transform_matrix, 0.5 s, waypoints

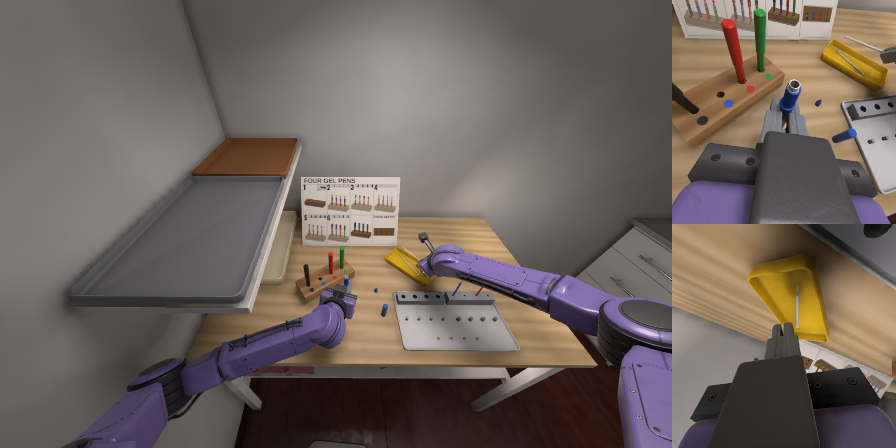R 687 -278 844, 61 0 -79, -51 77 -39, 2. L 545 2 872, 84 -21 -50, -24 -97 0, 11. Base. Camera 135 6 1491, 76 5 -65, 7 -100 0
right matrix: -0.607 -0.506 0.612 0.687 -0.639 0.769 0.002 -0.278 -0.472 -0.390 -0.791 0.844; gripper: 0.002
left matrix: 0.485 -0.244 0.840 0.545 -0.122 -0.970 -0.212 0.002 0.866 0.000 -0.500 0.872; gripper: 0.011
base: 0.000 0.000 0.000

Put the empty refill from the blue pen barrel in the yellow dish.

right matrix: -0.602 -0.511 0.614 0.687 -0.640 0.768 0.011 -0.280 -0.477 -0.386 -0.789 0.830; gripper: 0.000
left matrix: 0.485 -0.244 0.840 0.545 -0.121 -0.970 -0.212 0.003 0.866 0.001 -0.499 0.872; gripper: 0.000
